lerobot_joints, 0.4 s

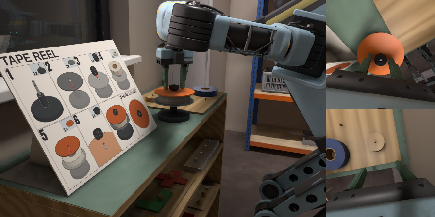R joints 117 42 -80 83 101 -82 129, 596 -207 68, -1 35 -94, 100 0 -1, 81. L joints 136 49 -94 118 -80 91 -159, 450 209 113, 0 0 -100, -74 -67 0, 48. Torso joints 327. Base. Camera 101 1162 339, 36 -89 -29, -93 -38 1
{"right_j1.pos": 116.7, "right_j2.pos": 42.1, "right_j3.pos": -80.4, "right_j4.pos": 82.7, "right_j5.pos": 101.1, "right_j6.pos": -82.3, "right_j7.pos": 129.4, "right_grip.pos": 74, "left_j1.pos": 135.6, "left_j2.pos": 49.2, "left_j3.pos": -94.4, "left_j4.pos": 118.4, "left_j5.pos": -79.9, "left_j6.pos": 90.9, "left_j7.pos": -158.9, "left_grip.pos": 44, "t1.pos": 326.8, "forward.pos": 0.0, "left.pos": 0.0, "turn_left.pos": 0.0}

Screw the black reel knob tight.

{"right_j1.pos": 116.4, "right_j2.pos": 42.1, "right_j3.pos": -80.5, "right_j4.pos": 82.6, "right_j5.pos": 101.0, "right_j6.pos": -82.0, "right_j7.pos": 129.2, "right_grip.pos": 74, "left_j1.pos": 136.8, "left_j2.pos": 49.0, "left_j3.pos": -96.6, "left_j4.pos": 118.4, "left_j5.pos": -79.6, "left_j6.pos": 89.6, "left_j7.pos": -109.5, "left_grip.pos": 44, "t1.pos": 329.9, "forward.pos": 0.0, "left.pos": 0.1, "turn_left.pos": 0.0}
